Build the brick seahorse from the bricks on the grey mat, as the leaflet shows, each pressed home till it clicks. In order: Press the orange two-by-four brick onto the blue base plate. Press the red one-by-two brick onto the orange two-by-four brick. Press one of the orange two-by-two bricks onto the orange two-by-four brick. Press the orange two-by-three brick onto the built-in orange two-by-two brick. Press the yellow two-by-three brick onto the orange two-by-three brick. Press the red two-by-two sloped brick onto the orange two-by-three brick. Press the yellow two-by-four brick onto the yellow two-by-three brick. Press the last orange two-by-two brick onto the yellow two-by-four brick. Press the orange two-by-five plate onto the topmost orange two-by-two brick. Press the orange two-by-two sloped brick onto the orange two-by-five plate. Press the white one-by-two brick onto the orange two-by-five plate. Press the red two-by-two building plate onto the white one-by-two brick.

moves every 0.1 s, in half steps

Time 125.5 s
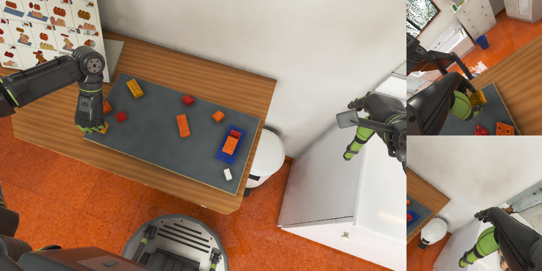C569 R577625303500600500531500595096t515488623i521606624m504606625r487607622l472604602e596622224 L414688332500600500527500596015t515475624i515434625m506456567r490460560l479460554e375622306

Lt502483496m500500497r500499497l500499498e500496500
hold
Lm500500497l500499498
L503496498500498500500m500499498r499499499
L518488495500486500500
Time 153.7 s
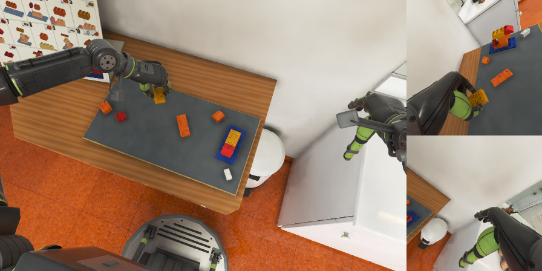C569 R577625303500600500531500595096t515488623i521606624m504606625r487607622l472604602e596622224 L467678353500600500402500481015t515475624i515434625m507456563r490458556l478458551e382611310

L593476438500534500500
L593478438500532500500
L593480438500532500500
L592482441500532500500e576492518
L591482439500532500500
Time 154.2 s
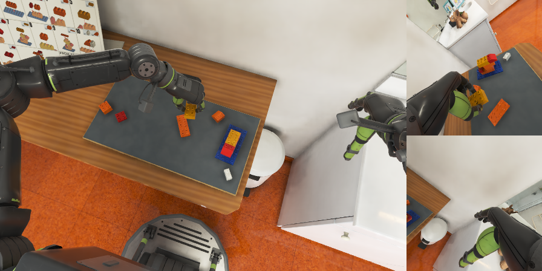C569 R577625303500600500531500595096t515488623i521606624m504606625r487607622l472604602e596622224 L493673337499600500401499513015t515475624i515434625m507456563r490458556l478458551e401610316

L592482441502530500500
L589488439500530500500
L588490443500528498500e588504501
L576496450500522498500
L559502459502514500500
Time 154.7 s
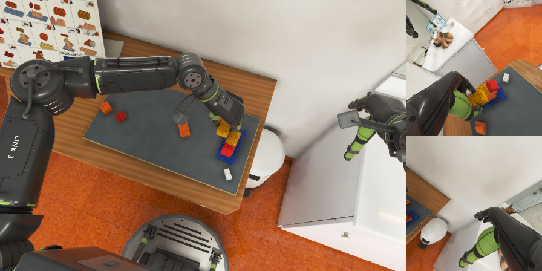C569 R578625303500600500531500595096t515488623i521606624m504606625r487607622l472604602e596622224 L517670322499600501407499538015t515475624i515434625m507456563r490458556l478458551e423610317

L534512475
L513518489500502498500
L500516498
L498508500
hold
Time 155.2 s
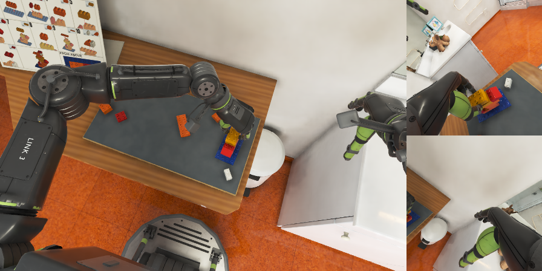C569 R577625303500600500531500595096t515488623i521606624m504606625r487607622l472604602e596622224 L522674319500600501409499541015t515475624i515434625m507456563r490458556l478458551e428613317

hold
hold
hold
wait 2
L496496498
L494496498
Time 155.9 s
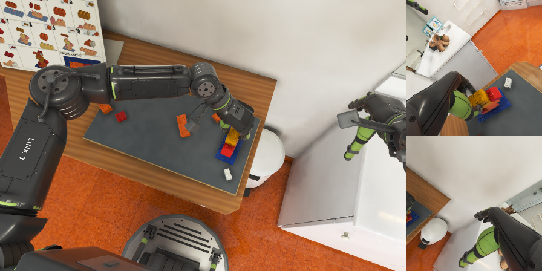C569 R577625303500600500531500595096t515488623i521606624m504606625r487607622l472604602e596622224 L522674319500600501409499541015t515475624i515434625m507456563r490458556l478458551e428613317

hold
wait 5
L498500498
L500500498
L500500496t500483495m500499500r499499500
L500500496
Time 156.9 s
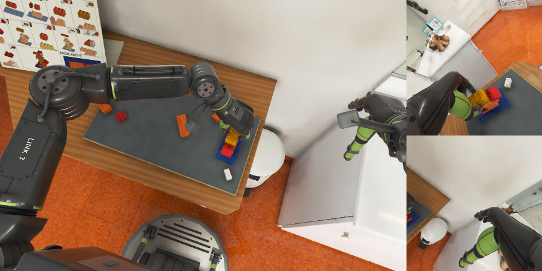C569 R577625303500600500531500595096t515488623i521606624m504606625r487607622l472604602e596622224 L522674318500600501409499541015t515475624i515434625m507455563r490458556l478458551e428614317

L498504498
hold
hold
L498500498
hold
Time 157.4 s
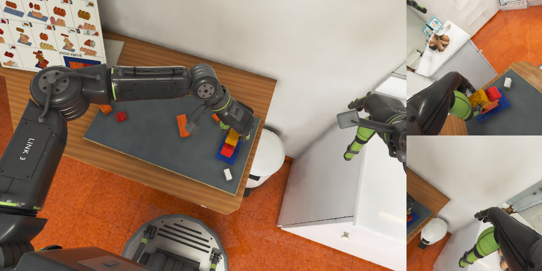C569 R577625303500600500531500595096t515488623i521606624m504606625r487607622l472604602e596622224 L522675318500600501409499541015t514475624i515434625m507455563r490457556l478458551e428614317

hold
hold
L498504500t501480495i503519495
L496510500i503519494
L496514500t501479494
L496516500
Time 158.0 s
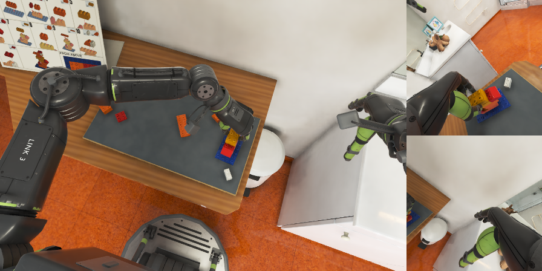C569 R577625303500600500531500595096t515488623i521606624m504606625r487607622l472604602e596622224 L522676318500600501409500540015t515475624i515434625m507455563r490457556l478458551e428615317

L496516500
L496516500500502502500
hold
hold
L494522500t502476493i504522493
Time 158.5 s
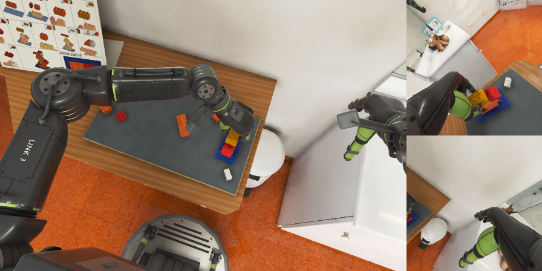C569 R577625303500600500531500595096t515488623i521606624m504606625r487607622l472604602e596622224 L522676319500600502409500541015t515475624i515434625m507455563r490457556l478458551e428615317

L494528500t502475492
Li504523492
Lt502476493
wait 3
L496516498t501488497i502512497
L496510498t499500500i500501500
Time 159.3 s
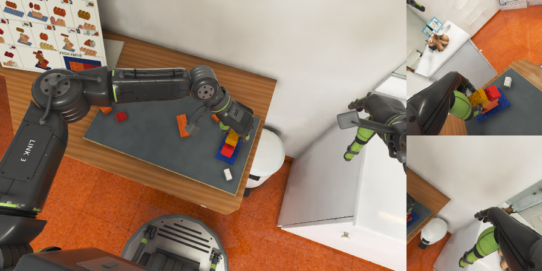C569 R577625303500600500531500595096t515488623i521606624m504606625r487607622l472604602e596622224 L522677319500600502409500541015t516475624i516434625m507455563r490457556l478458551e429616317

L498504498t500502500i500498500
L498498498t500504500i500496500
L498492498t500506500i500493500m500501503r500501502l500501501
L498486498m500502507r500502504l501503503e502488500
L496470498i499496500m500502507r500501503l500501504e500480502
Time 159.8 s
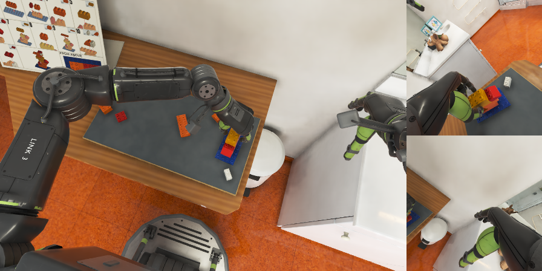C569 R577625303500600500531500595096t515488623i521606624m504606625r487607622l472604602e596622224 L522676319499600501409499541025t515481624i516427625m507456567r490458558l478460552e429615317

L490454501t500501500m499500506r500501506l500501503e490476501
L457456511500506500500m499500504l501501505e466482505
L422468524500514500500t500499500m500500503r500501505e436492505
L398484532500518500500m500500502r500500502l501500503e422506504
L394498530498516500500r500500501e422514500
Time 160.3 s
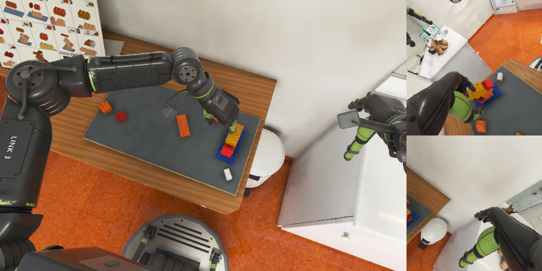C569 R577625303500600500531500595096t515488623i521606624m504606625r487607622l472604602e596622224 L508668323500600502413499549026t515482624i515425625m506457574r490460565l479461558e416611318

L394504532498514500500r500500501l500500501e425510494
L396510532498514502500e431510493
L396510530498514502500e433510489
L394512532500514500500
L394514532500514502500
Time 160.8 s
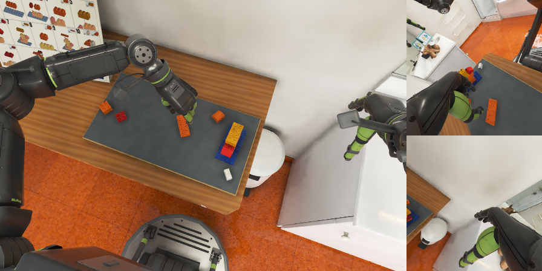C569 R578625303500600500531500595096t515488623i521606624m504606625r487607622l472604602e596622224 L480670332500600501420500560025t515481624i515425625m506457574r490460566l479461559e396614315

L396514532500514502500
L398516532498514502500e452506482
L396518532498512502500e461504485
L396518532500512500500e463506485
L398520530500512500500e467510485
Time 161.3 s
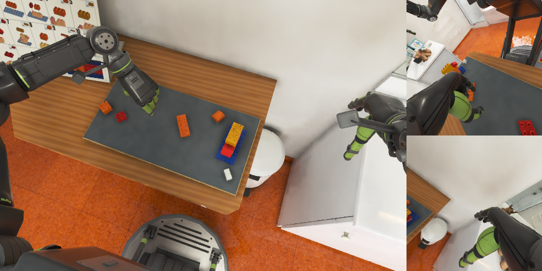C569 R577625303500600500531500595096t515488623i521606624m504606625r487607622l472604602e596622224 L452675341500600501428500569025t515481624i515425625m506457574r490460566l479461559e383617310

L398522530500512502500e475508488
L400522530500512502500e481508489
L402522530500512502500e487510493
L406524529500512502500e496510498
L420524522500508502500e500510502
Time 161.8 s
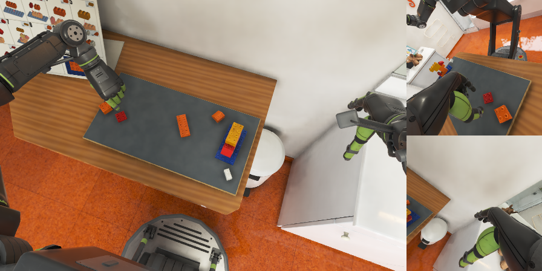C569 R577625303500600500531500595096t515488623i521606624m504606625r487607622l472604602e596622224 L425682350500600500436500577025t515481624i515425625m506457574r490460566l479461559e378619308

L437520519500506502500
L457518511
L476516506
L488508503
hold
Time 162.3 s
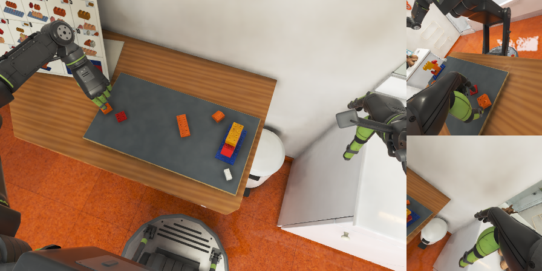C569 R577625303500600500531500595096t515488623i521606624m504606625r487607622l472604602e596622224 L415687353499600500438499578025t515481624i515425625m506457574r490460566l479461559e378621308

hold
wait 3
L502498498
L504498498
hold
hold
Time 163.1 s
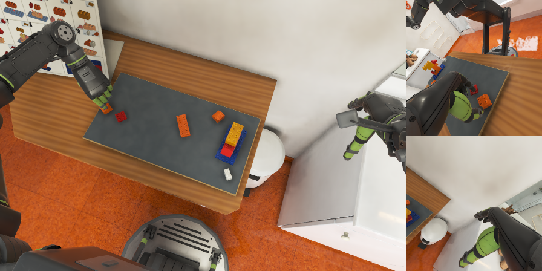C569 R577625303500600500531500595096t515488623i521606624m504606625r487607622l472604602e596622224 L415687353499600500438499578025t515481624i515425625m506457574r490460566l479461559e378621308

hold
L498510498500500498500
L498522498
L498528498
L498528498
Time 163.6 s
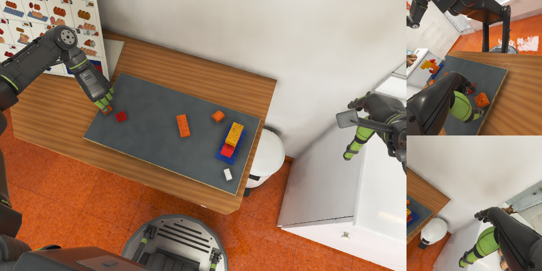C569 R577625303500600500531500595096t515488623i521606624m504606625r487607622l472604602e596622224 L415692353500600500438500578025t515481624i515425625m506457574r490460566l479461559e379624308

L500526496
L500522498
L500514498
L500508498500498498500
hold
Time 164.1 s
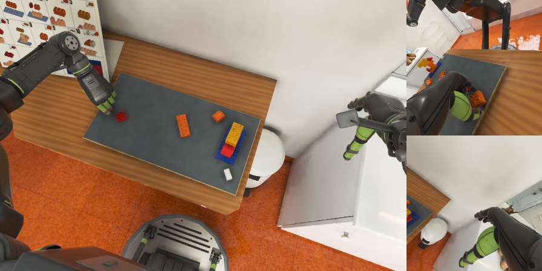C569 R577625303500600500531500595096t515488623i521606624m504606625r487607622l472604602e596622224 L415697353501600500437500578025t515481624i515425625m506457574r490460566l479461559e380626308

L500500498500500500500
hold
hold
Lt500496500i500504500
L500500498
Lt500496500i500504500
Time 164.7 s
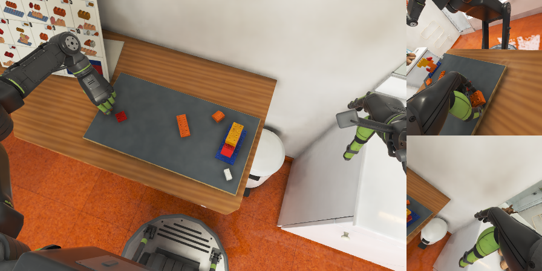C569 R577625303500600500531500595096t515488623i521606624m504606625r487607622l472604602e596622224 L415697353500600500437500578021t515478624i515428625m506457574r490460566l479461559e381627308

Lt500497500i500504500
Lt500497500i500504500
Lt500497500i500504500
Lt500497500i500504500
Li500504499
L500490498t500491498i501510497m500500498r500500497l500499498
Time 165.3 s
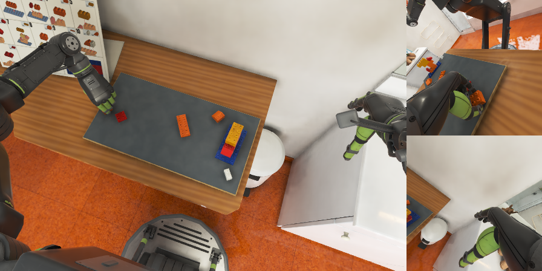C569 R577625303500600500531500595096t515488623i521606624m504606625r487607622l472604602e596622224 L415697353500600500437500578016t516476624i515432625m506457574r490460566l479461559e381627308

L498482498t501484496i502515496m500500497l501500497
L498470498t501483496i502515496m500500497r500500497l501499497
L500464498t501483496i502516496m500500497r500500497l501499498e494480502
L502464498m500500497r500500497l501499498
L500470498m500500497r500500497l500500498
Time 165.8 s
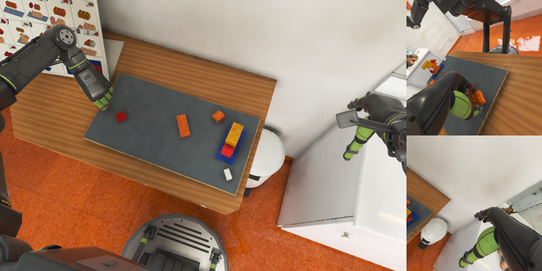C569 R577625303500600500531500595096t515488623i521606624m504606625r487607622l472604602e596622224 L415689353500600500437500578014t515474624i515433625m506457569r490460561l479460555e379623308

L500482498m500500497r500500497l500500498
hold
L500498498m500500497r500499497l500499498
hold
L502496498
L517486493500496500500m500499498r500499499l500499499
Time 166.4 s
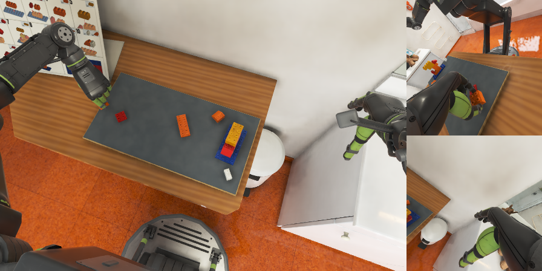C569 R577625303500600500531500595096t515488623i521606624m504606625r487607622l472604602e596622224 L415688353500600500437500578014t515474624i515433625m506457565r490459557l478459552e378622308

L537476487500492500500
L563468479500488500500
L584466473500486500500m500499499r500499499e502486502
L594468471500486500500e511484507
L600472468500486500500e519488513
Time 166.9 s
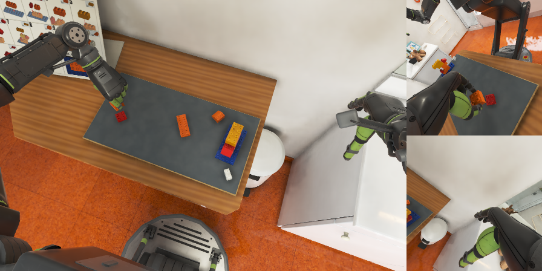C569 R577625303500600500531500595096t515488623i521606624m504606625r487607622l472604602e596622224 L433681348500600500429500571015t515474624i515433625m506455562r490458556l478458551e378619308

L600474466500486500500e523492514
L598474468500488498500e527492514
L598474468500488498500
L598474468500486498500
L598478468500488500500
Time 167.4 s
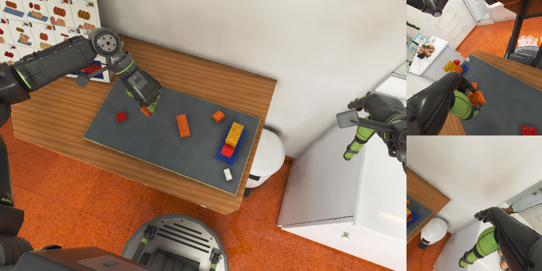C569 R577625303500600500531500595096t515488623i521606624m504606625r487607622l472604602e596622224 L460674339499600499421500562015t515474624i515433625m506455562r490458556l478458551e386617312

L600478468500488500500e550486518
L600478468502488498500e554482518
L598478468502488498500
L598480468500488500500
L596482468500488500500
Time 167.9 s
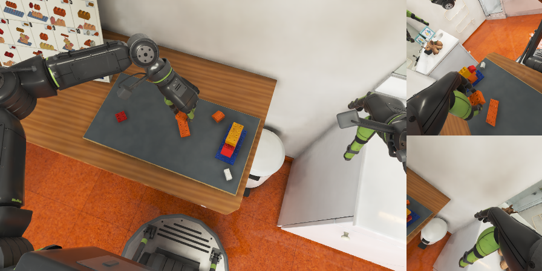C569 R577625303500600500531500595096t515488623i521606624m504606625r487607622l472604602e596622224 L487669331499600499415499553015t515474624i515433625m506455562r490458556l478458551e401613316

L598482468500488498500e571486508
L598484470500488498500e577484506
L596486468500488498500e576488502
L588488471502488498500e572492498
L576496474502492500500e568496495
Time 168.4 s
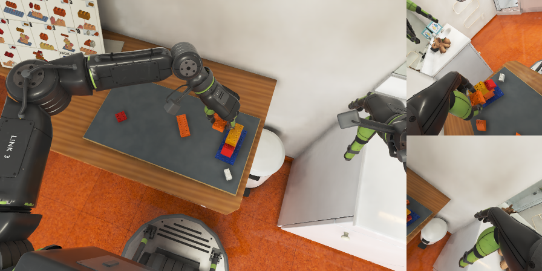C569 R578625303500600500531500595096t515488623i521606624m504606625r487607622l472604602e596622223 L514666323499600499410500543015t515474624i515433625m506455562r490458556l478458551e421610317

L561500479e562498493
L533510489500498498500
L512516495
L500514498
L498508498
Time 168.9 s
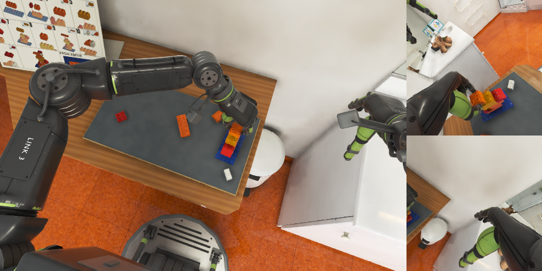C569 R577625303500600500531500595096t515488623i521606624m504606625r487607622l472604602e596622224 L523669320499600499409500541015t515474624i515433625m506455562r490458556l478458551e430611316

hold
hold
hold
hold
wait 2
L496498500
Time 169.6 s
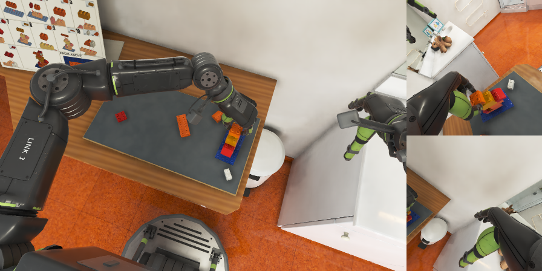C569 R577625303500600500531500595096t515488623i521606624m504606625r487607622l472604602e596622224 L523669320499600499409500541015t515474624i515433625m506455562r490458556l478458551e430612316

L494498500
hold
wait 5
L498498496
L498500496500502500500
L498500496
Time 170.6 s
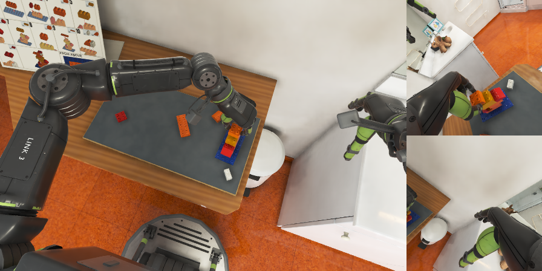C569 R577625303500600500531500595096t515488623i521606624m504606625r487607622l472604602e596622224 L522670320499600499409500541015t515474624i515433625m506455562r490458556l478458551e429612316

L498502496
L498502498
L496504498
hold
hold
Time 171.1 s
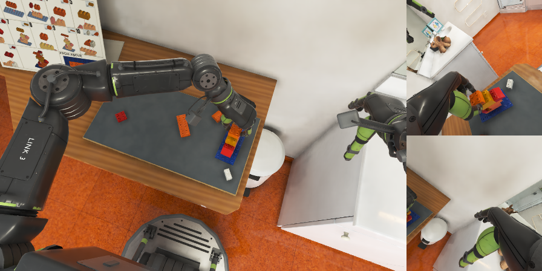C569 R577625303500600500531500595096t515488623i521606624m504606625r487607622l472604602e596622224 L522670320499600499409500542015t515474624i515433625m506455562r490458556l478458551e429613316

hold
L498500500
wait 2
L498498498
L498496500
hold
L498496500500498500500
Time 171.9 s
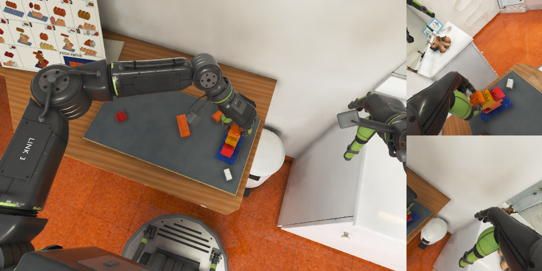C569 R577625303500600500531500595096t515488623i521606624m504606625r487607622l472604602e596622224 L522670320499600499409500542015t515474624i515433625m506455562r490458556l478458551e430613316

L498500498
L498502498
hold
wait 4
L496506498t502480494i503519494
L496512498i503520494
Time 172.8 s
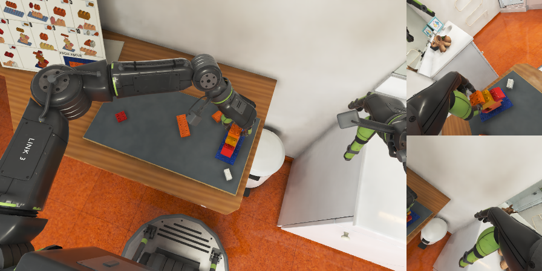C569 R577625303500600500531500595096t515488623i521606624m504606625r487607622l472604602e596622224 L522671320499600499409500541015t515474624i515433625m506455562r490458556l478458551e429613316

L496516498t501479494
L496520500
L496518500
Lt502480494
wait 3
L496510498t501490498i502510498
L496506498t500500501i500501500
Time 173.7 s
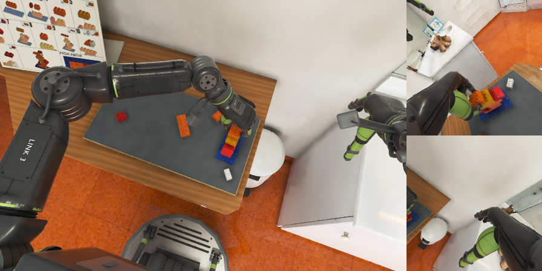C569 R577625303500600500531500595096t515488623i521606624m504606625r487607622l472604602e596622224 L522672320500600499409500541015t515474624i515433625m506455562r490458556l478458551e430614316

L498502498t500502500i500498500
L498498498t500504500i500496500
L498492498t500506500i500493500m500501503r500501502l500501501
L498486498t500506500m500501506r500503503l501502505
L496470498t500503500r500501506l500501503e502480500
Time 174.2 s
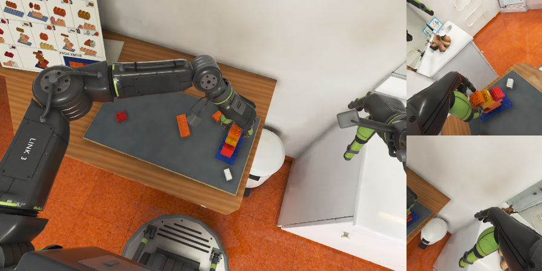C569 R577625303500600500531500595096t515488623i521606624m504606625r487607622l472604602e596622224 L522671320499600499409500541025t515481624i515426625m506456565r490459558l478459553e430613316

L492454499500496500500m500500506r500501504l501502503e494468500
L465452511502480500500m500500506l501502503e456458503
L433466521502462500500m500501505r500500502e420458504
L412498531500452498500m500500502r500500502e404470502
L406534531500454498500m500500501r500500502l500500502e405484495
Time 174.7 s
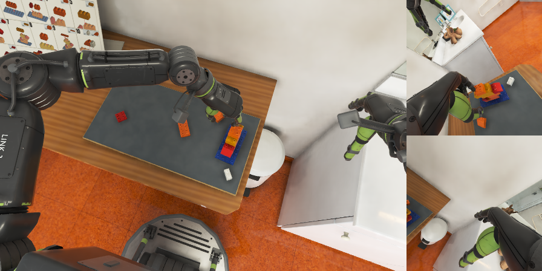C569 R577625303500600500531500595096t515488623i521606624m504606625r487607622l472604602e596622224 L511664325499600500402500518026t515482624i515424625m506457573r490460563l479462557e415604317

L408556531500456500500r500500502
L416562529500460500500m500500501r500500502
L424570526500464500500l500499501
L430570524500468500500
L443566519500476500500e471512494
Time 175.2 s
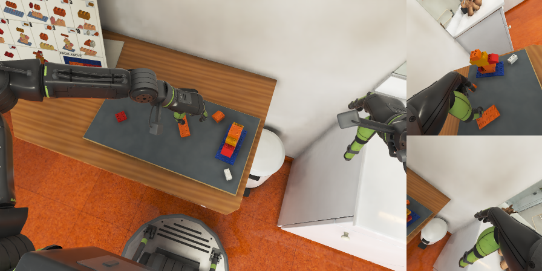C569 R577625303500600500531500595096t515488623i521606624m504606625r487607622l472604602e596622224 L489681333500600500402500482026t515482624i515424625m506456574r490460566l479461560e396605315

L457558513500486500500
L475542508502494502500
L488528503
L496514500500500500500
hold
